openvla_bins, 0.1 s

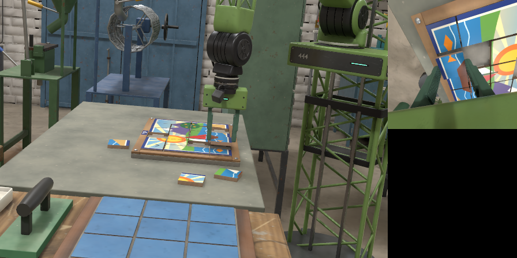R 72 27 1453, -7 97 23, -100 -8 2, 54. Base. Camera 391, 8 -97 -24

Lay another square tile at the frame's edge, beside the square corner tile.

127 131 128 128 128 128 106 128 128 128
